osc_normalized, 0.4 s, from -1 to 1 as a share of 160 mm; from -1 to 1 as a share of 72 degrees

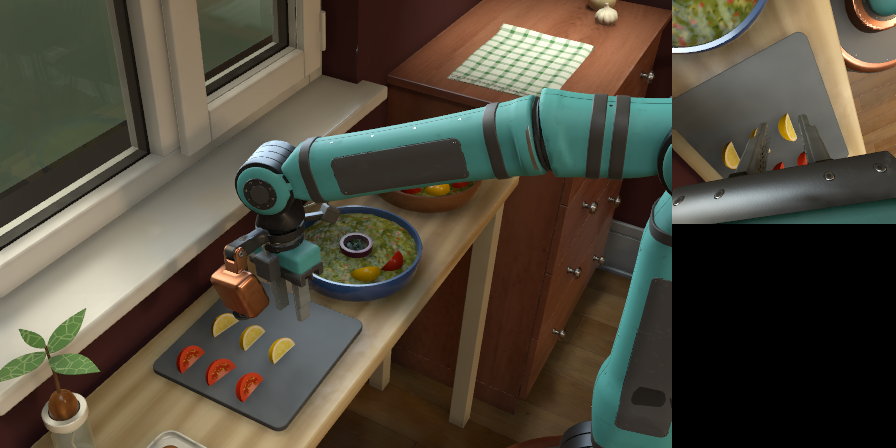R 516 217 78, -12 -1 -99, -99 0 12, 35. Camera -127 819 885, 54 -59 -60, -73 -68 0

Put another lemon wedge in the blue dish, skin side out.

[0.002, 0.119, -0.091, -0.001, 0.021, 0.054, 0.36]
